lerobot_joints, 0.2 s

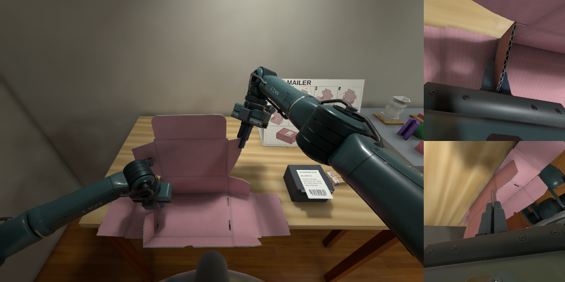R joints 83 -2 -70 10 -88 108 -119, 565 -92 182, -42 30 -86, -69 -71 9, 2. L joints 40 40 -62 104 -137 82 -127, 451 173 17, 22 -3 -97, -3 -100 2, 3. Torso joints 438. Base. Head 0 40. Camera 112 0 575, 77 0 -64, 0 -100 0
{"right_j1.pos": 83.2, "right_j2.pos": -2.3, "right_j3.pos": -69.6, "right_j4.pos": 10.4, "right_j5.pos": -88.2, "right_j6.pos": 107.5, "right_j7.pos": -119.3, "right_grip.pos": 2, "left_j1.pos": 40.0, "left_j2.pos": 39.6, "left_j3.pos": -62.1, "left_j4.pos": 103.7, "left_j5.pos": -136.7, "left_j6.pos": 82.0, "left_j7.pos": -126.7, "left_grip.pos": 2, "t1.pos": 437.6, "forward.pos": 0.0, "left.pos": 0.0, "turn_left.pos": 0.0, "pan.pos": 0.1, "tilt.pos": 40.2}

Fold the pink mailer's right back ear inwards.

{"right_j1.pos": 81.5, "right_j2.pos": 1.5, "right_j3.pos": -68.4, "right_j4.pos": 18.2, "right_j5.pos": -87.6, "right_j6.pos": 107.0, "right_j7.pos": -112.8, "right_grip.pos": 0, "left_j1.pos": 39.9, "left_j2.pos": 38.4, "left_j3.pos": -63.0, "left_j4.pos": 101.3, "left_j5.pos": -136.5, "left_j6.pos": 82.0, "left_j7.pos": -127.7, "left_grip.pos": 0, "t1.pos": 436.9, "forward.pos": 0.0, "left.pos": 0.0, "turn_left.pos": 0.0, "pan.pos": 0.1, "tilt.pos": 40.1}
